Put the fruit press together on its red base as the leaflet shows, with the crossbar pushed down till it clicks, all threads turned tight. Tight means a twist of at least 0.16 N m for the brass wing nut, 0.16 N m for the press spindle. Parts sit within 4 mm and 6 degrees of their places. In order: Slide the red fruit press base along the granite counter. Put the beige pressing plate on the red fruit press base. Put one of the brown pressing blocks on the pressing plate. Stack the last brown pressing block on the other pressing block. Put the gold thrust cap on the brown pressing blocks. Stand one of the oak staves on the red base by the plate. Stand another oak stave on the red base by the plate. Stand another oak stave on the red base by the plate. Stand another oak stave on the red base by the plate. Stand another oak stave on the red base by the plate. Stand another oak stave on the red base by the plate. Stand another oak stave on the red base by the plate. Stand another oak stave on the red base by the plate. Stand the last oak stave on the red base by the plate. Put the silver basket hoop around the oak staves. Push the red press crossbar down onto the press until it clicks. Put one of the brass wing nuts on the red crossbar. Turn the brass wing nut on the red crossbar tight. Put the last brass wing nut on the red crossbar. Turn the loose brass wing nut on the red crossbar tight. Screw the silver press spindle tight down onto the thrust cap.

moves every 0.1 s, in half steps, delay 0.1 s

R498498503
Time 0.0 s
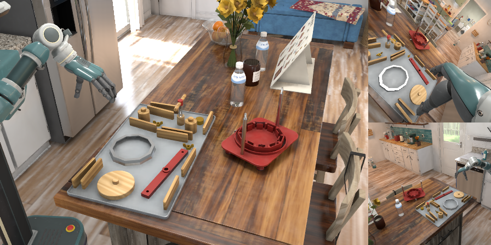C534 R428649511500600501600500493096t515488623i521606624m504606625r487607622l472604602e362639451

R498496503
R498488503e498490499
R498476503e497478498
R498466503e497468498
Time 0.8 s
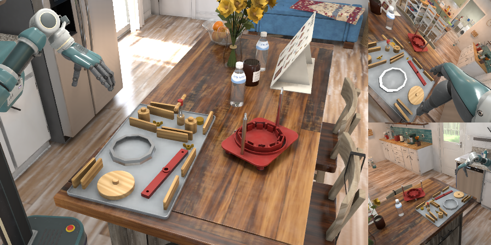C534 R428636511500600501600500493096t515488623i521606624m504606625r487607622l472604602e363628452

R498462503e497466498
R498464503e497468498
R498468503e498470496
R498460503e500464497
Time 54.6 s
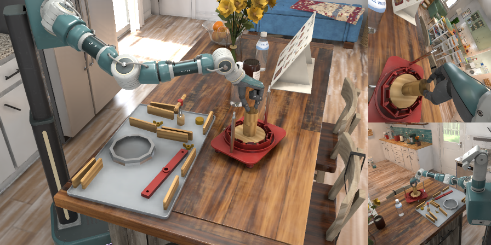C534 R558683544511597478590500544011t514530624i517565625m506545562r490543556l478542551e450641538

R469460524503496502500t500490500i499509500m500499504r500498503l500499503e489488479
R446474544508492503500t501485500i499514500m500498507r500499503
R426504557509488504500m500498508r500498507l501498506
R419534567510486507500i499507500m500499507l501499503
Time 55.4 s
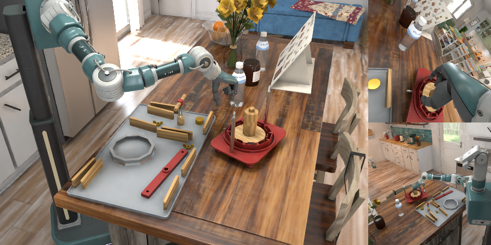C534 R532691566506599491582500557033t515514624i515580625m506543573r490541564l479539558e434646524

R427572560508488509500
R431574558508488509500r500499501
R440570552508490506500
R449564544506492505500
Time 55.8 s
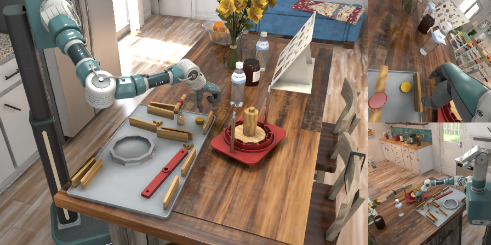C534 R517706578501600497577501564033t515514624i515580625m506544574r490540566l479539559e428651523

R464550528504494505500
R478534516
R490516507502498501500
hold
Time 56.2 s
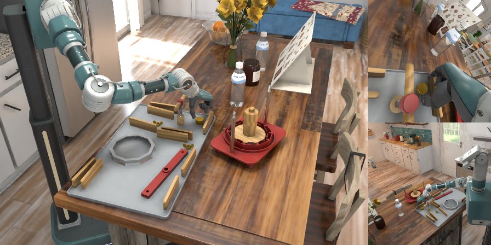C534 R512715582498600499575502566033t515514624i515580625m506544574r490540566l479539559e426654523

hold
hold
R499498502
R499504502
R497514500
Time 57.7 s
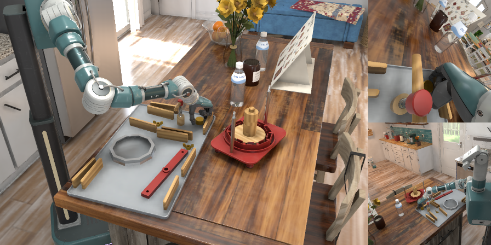C534 R512722582498600500576502565033t515514624i515580625m506544574r490540566l479539559e425658525

Rt500505500i500495500
Rt500504500i500495500
Ri500495500
Rt500503500i500495500
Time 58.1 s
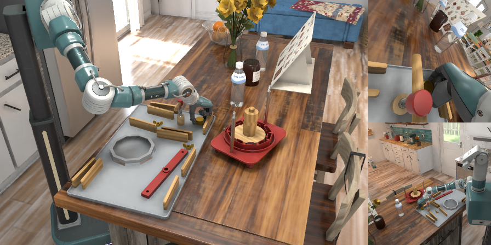C534 R512722582498600500576502565024t515519624i515574625m506544574r490540566l479539559e425657525

Rt500503500i500495500
Rt500503501i500495500
Rt500503501i500499500
Rt500501500i500497499
Rt500507498i501492498m500500498r500500498l500500499
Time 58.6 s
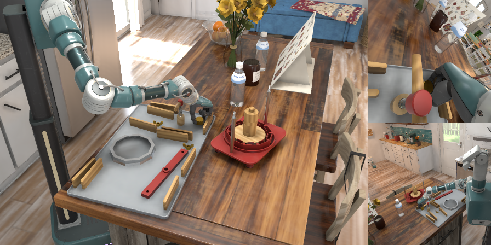C534 R512722582498600500576502565020t515522625i515570626m506544574r490540566l479539559e425657525

Rt501512497i502486497m500500497r500500497l500500497
R499486502t501514497i502486497m500500497l501500497
R498464503t501514497i501486497m500500497r500500497
R504434495500506500500m500500497r500500497l501501497e506468482
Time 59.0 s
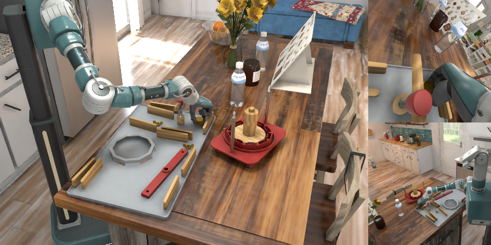C534 R512720582498600500576502565017t515523624i516567625m506544571r490540563l479539557e426656525

R515410487500516500500t501514497m500500497e510460480
R535398471500530500500m500500497r500500497
R553402457502544501500m500500497r500500497l500500498
R566408447502554501500
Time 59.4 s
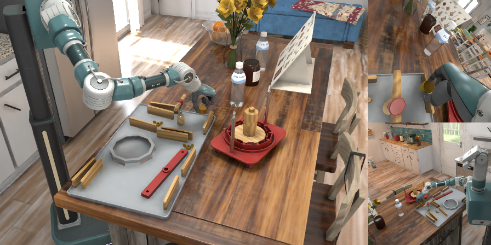C534 R518701577498600500585502552017t515523624i515567625m507544568r490540560l479540554e429649522

R572414439500560500500m500500497r500501498l500500498
R575422434501564498500
R578430434501566498500
R578438434500566500500m500501498r499501499l500501499
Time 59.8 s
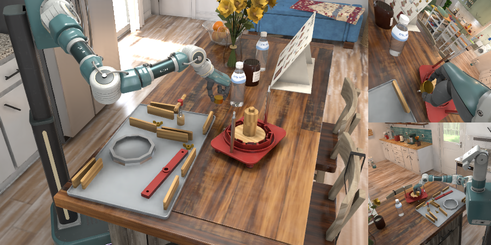C534 R535684563498600502600502508017t515523624i515567625m507544564r490541558l479540552e437646527

R580446435498566499500
R577462435498564499500
R570480441498560499500t500514497r500501499l500501499
R552500454497548500500
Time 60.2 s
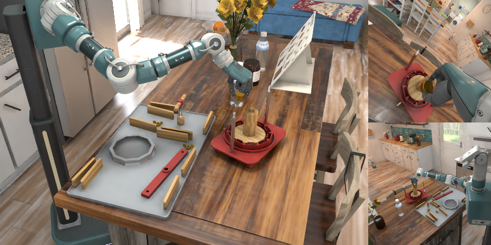C534 R552674549499600503592502461018t515523624i515567625m507545563r490541557l478541551e451642541

R529520475497528500500
R510524490498512499500
R500512497
hold
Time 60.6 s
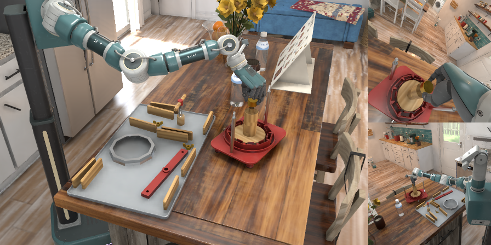C534 R559678544499600503583502444018t515523624i515567625m507545563r490542556l478542551e455641546

hold
hold
R496502502
R496504499
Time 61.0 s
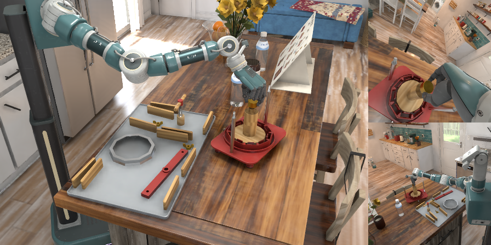C534 R559678544499600502583502444017t515523624i515567625m507545563r490542556l478542551e455641546

R494506498
R496506499
R496508502
R496508502
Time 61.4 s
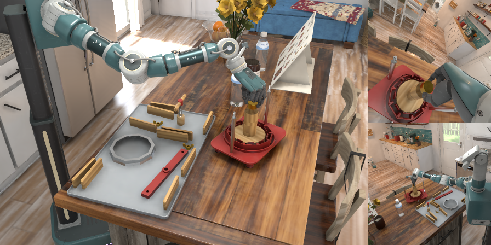C534 R559680543499600502583502444018t515523624i515567625m507545563r490542556l478542551e455642546

R496508502
R496508502
R496508502
R496508502
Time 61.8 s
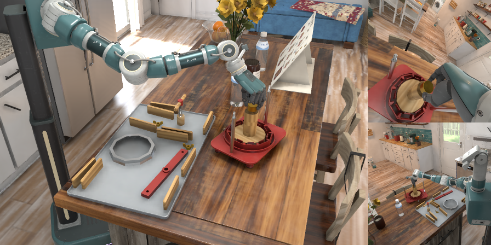C534 R559682543499600502583502444018t515523624i515567625m507545563r490542556l478542551e455643547

R496504502
hold
R496498502
hold
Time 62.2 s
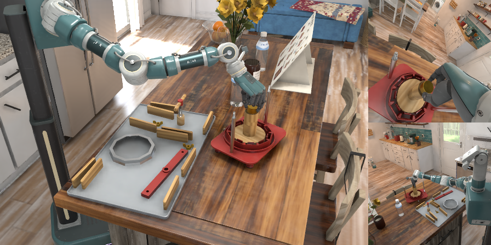C534 R559684543499600502583502444017t515523624i515567625m507545563r490542556l478542551e455643547

hold
Rt500507499i501493499
R496496502t499500500i500499500
Rt500499500i500501500
R496492502t500499500i500502500
R496480502t500499500i500502500
R494468501t500498500i500502500
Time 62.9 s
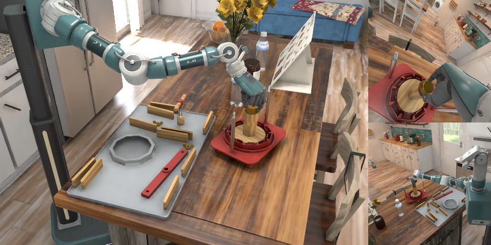C534 R559683543499600502583502444021t514521624i514570626m507545563r490542556l478542551e455642547

R494464501t501492500i501510500m500499504r500500503l500499503
R494470501t501491500i501511500m500499506r500499504
R496482502t501494500r500497505l501498506
Rt500498500i500503500m500500506r500499506l500499503
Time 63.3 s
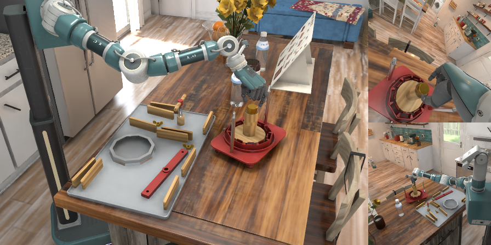C534 R558676543500600502583502444033t515514624i515579626m507544567r490541559l478541553e455640546

Rm500500506
Rr500501503l500500502
R492496504t500504500i500498500r500500503l501499504
R481486515499490502500t500510500i500492500
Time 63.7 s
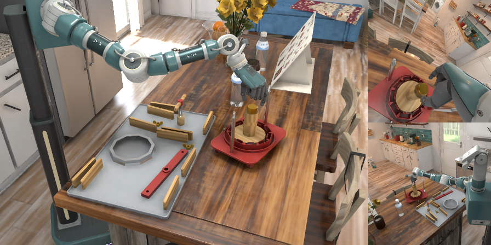C534 R559676543499600502583502444034t515513624i515581626m507544573r490541564l478540557e455641546

R464478528496478502500t500512500i500488500e480502467
R442476546494460501500t500511500i500487500
R421482561493446502500t500502499i500495499r500500499
R410488572490438503500t501507499i501491498m500500499r500500498l500501498
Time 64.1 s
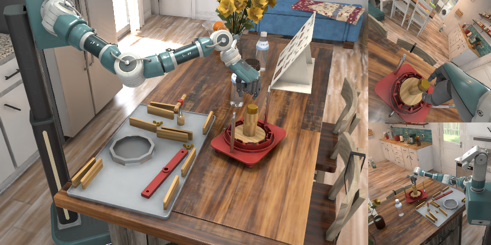C534 R550672550499600499593501464016t515525625i515568626m507544574r490540566l479539560e447643535

R405496579488434503500t500502500i500498500m500500501r500500499l500501500
R403502582489432502500t500502500i500496500m499500500
R403508582490432500500t500506498i500492498m500500498r500500499l500500499
R402514579490432500500t500501500i500499500m499500500r500500501l500500501
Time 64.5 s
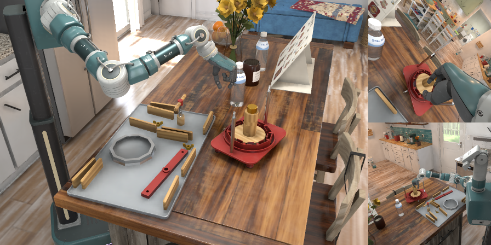C534 R530672566501599489599500512011t515528624i516564625m506544574r490540565l479539559e436642524

R403518577490432500500t500500501i500503501m500500501
R403526577490432497500i499506501
R403534577491434496500
R402546576494434495500
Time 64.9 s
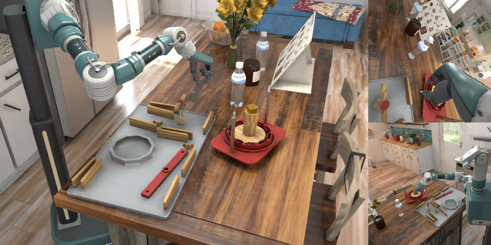C534 R510677582510598483581502558011t515529625i515564625m506544574r490540566l478539560e428639517

R406560574495436494500
R415576566495440494500
R426588557496448495500
R444596543498462496500
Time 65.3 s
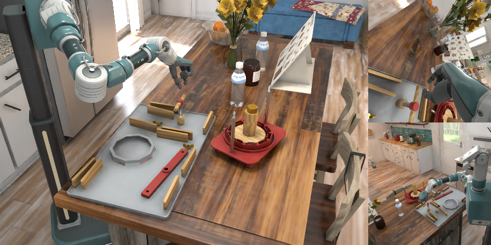C534 R492691596521597486547502588011t515529625i515565625m506544574r490540566l478539560e423641515

R464594528500476497500
R479576514500488497500
R490550507501494498500
R496524502500498500500
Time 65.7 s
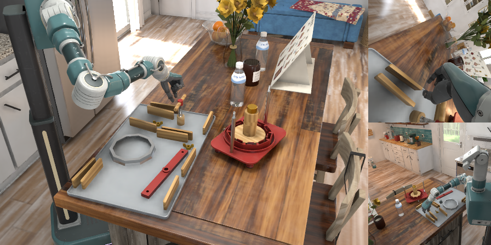C534 R485710602525596490532502595011t515529625i515565625m506544574r490540566l478539560e421648517

R497506500
hold
hold
R499510502503500502500
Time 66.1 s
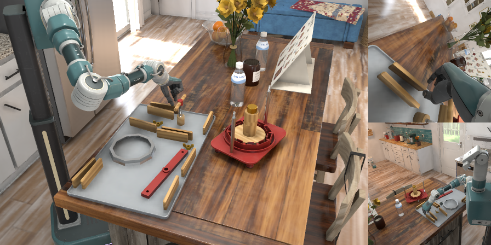C534 R485711601525596489532502595011t515529625i515565625m506544574r490540566l478539560e421649517

R499522502505500504500
R499526502
R498526503
R498522503
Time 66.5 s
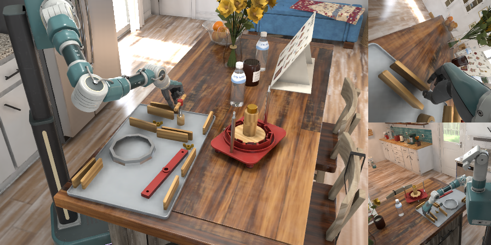C534 R485716602524597491532501595011t515529625i515565625m506544574r490540566l478539560e421651518

R497516500
R497508500
R496502502500500500500
hold
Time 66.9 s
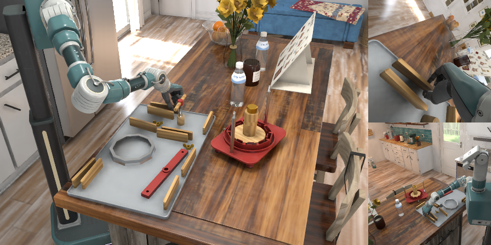C534 R485719602523597491532501595011t515529625i515565625m506544574r490540566l478539560e421652519

hold
Rt500505499i500498500
Rt499507500i500496501
hold
Rt500504500i501495500
Rt500505500i501493500
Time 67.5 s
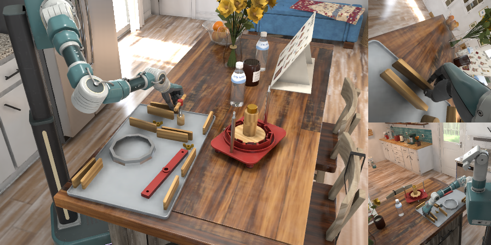C534 R485718602523597491532501595002t515535625i515561626m506544574r490540566l478539560e421652519

Rt500505500i501493500
Rt500503500i500497500
Rt501503499i501496498m500500499r500500499l501500499
R497496500t501503498m500500498r500500498l501500498
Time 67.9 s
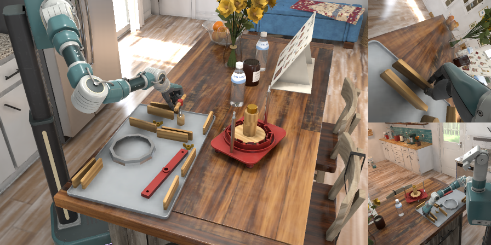C534 R485718602523597491532501595000t515536625i516558626m506544574r490540566l479539560e421652519

R497482500m500500497r500500497
R496464502500500503500i500497499l500500498
R499448502503500510500
R502436501505500519500
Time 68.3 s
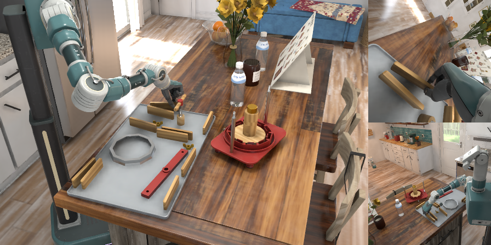C534 R485712602520598492532501595000t515536624i516558626m506544572r490540563l479540557e422648517

R504430498508500529500
R505430496512500534500
R504432498512500534500
R503436500510500530500
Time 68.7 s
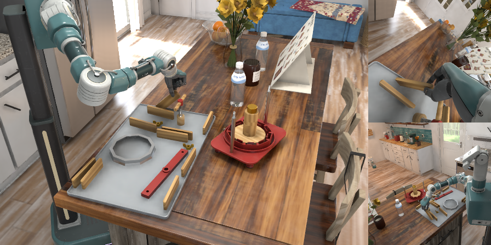C534 R486697601497600500531501595000t515536624i516558626m506544571r490540563l479539557e427643518

R502444501509500527500
R502456501507500523500
R499468502505500516500
R499478502503500510500
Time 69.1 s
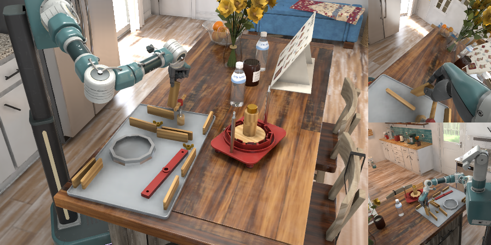C534 R486687602481598506531501595000t515536624i516558626m506544571r490540563l479539557e430643520

R497488500501500506500
hold
hold
hold
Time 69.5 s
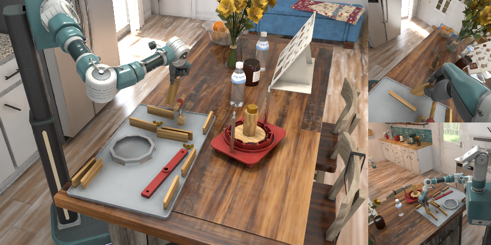C534 R486686601478597506531501595000t515537624i516558626m506544571r490540563l479539557e431643520

hold
hold
R499502502
hold
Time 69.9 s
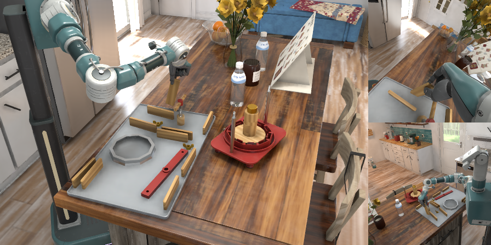C534 R486686601478597506531501595000t515536624i516558626m506544571r490540563l479539557e431643520

hold
Rt499503500m500500499r500501499l500500499
hold
Rt500505499i501495499
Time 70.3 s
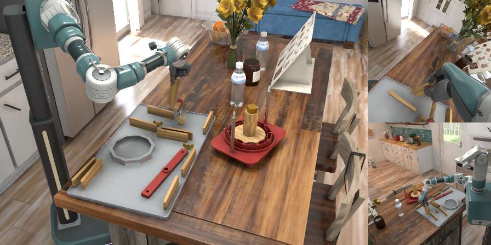C534 R486686601478597506531501595000t514536625i516558626m506544571r490541563l479540557e431643520

R497496500t501509497i502491497m500500498r500500499l500500499
Rt501512496i502488496m500500497r500500497l501501498
R498496503m500500497
Rt501512496i501488496m500500497r500500497l501501498
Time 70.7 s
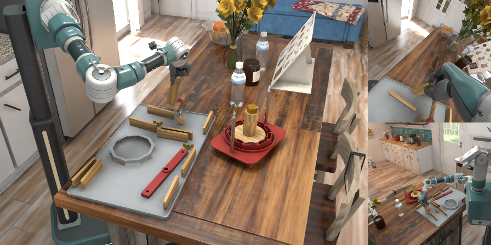C534 R486686601478597506531501595000t514537624i516557626m506544568r490541560l479540555e431643520

Rm500500497r500501497l500500498
Rm500500497l500500498
R497494500
R496476502t502512496m500500497r499501498l500501498
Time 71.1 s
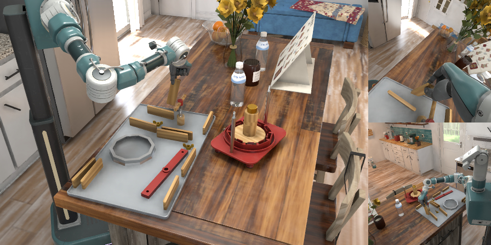C534 R486685601478597506531501595000t514537624i516557626m506544565r490542558l479540553e431643520

R497450500500502500500
R501418498500506500500
R510398493500514497500
R530408480500536497500
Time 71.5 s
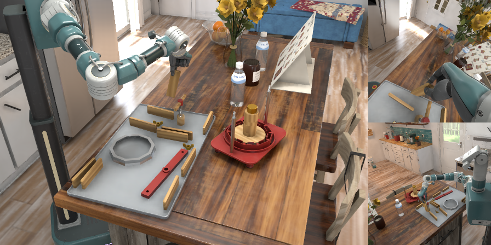C534 R487670601479598507536501593000t514537624i516557626m506544563r490542556l478541551e432638519

R547434468498558496500
R556462460498566496500
R557480461498568496500
R559492462496568495500
